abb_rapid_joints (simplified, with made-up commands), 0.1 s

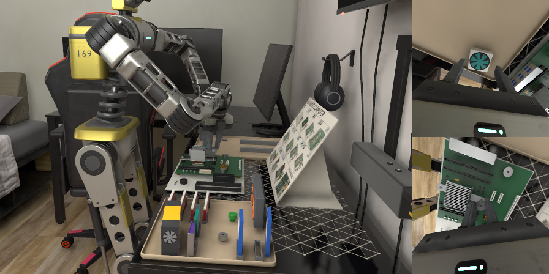R joints 44 5 -72 92 51 -92 -44, 333 77 851, -8 16 -98, 87 49 0, 20. L joints 79 69 -126 122 -123 55 -101, 280 291 814, 0 -1 -100, 24 -97 1, 67. Torso joints 477. Base. Camera 392 -1267 1228, -6 97 -25, 100 7 2
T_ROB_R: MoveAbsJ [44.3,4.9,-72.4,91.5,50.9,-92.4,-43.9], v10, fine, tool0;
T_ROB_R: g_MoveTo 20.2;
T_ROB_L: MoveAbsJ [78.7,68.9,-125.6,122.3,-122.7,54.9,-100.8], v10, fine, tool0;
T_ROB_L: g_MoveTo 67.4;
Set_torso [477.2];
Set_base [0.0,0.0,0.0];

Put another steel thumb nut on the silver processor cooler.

T_ROB_R: MoveAbsJ [44.2,4.9,-72.4,91.3,51.0,-92.3,-44.0], v20, fine, tool0;
T_ROB_R: g_MoveTo 0.4;
Set_base [0.1,-0.1,0.0];
